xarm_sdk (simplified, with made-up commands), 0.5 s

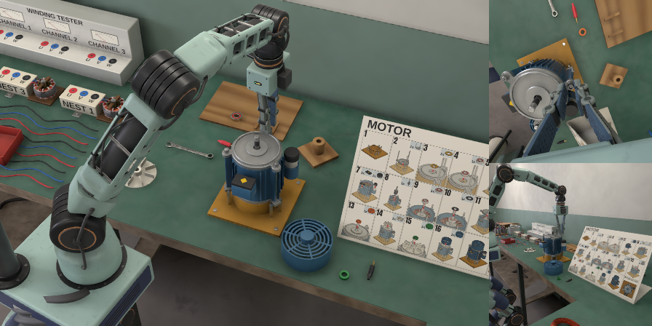R 513 -159 207, 0 0 -100, 100 1 0, 16. Camera -557 -752 1358, 58 36 -73, 51 -86 -2
arm.set_servo_cartesian([513.3, -159.0, 206.5, 180.0, 0.0, 90.7])
arm.set_gripper_position(100)

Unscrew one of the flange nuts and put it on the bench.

arm.set_servo_cartesian([513.3, -158.0, 206.7, 180.0, 0.0, 26.8])
